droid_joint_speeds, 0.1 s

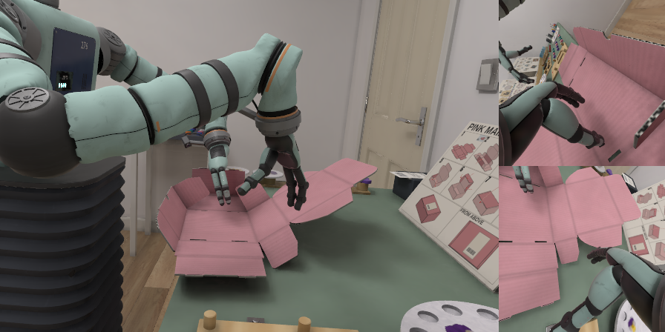R joints 50 50 -25 94 105 -113 29, 518 -256 941, -23 -22 -95, 67 67 -32, 81, tips 13 -25 95, 18 103 95, 3 104 96. L joints 57 44 -63 114 70 -63 10, 429 23 861, 25 3 -97, -13 99 0, 62, tips 13 -3 106, 18 -77 106, 3 -79 105. Torso joints 250. Base. Camera 480 -812 1117, 1 98 -21, 100 1 8

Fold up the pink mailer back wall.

[-0.10, 0.11, -0.09, 0.18, -0.18, 0.09, 0.63, 0.00, 0.000, 0.000, 0.000, 0.000, 0.000, 0.000, 0.000, 0.000, 0.000, -0.19, -0.11, -0.08, -0.22, -0.24, 0.22, -0.20, 0.13, 0.001, -0.009, 0.000, 0.000, 0.000, 0.000, 0.000, 0.000, 0.000, 0.000, 0.000, 0.000, 0.00]
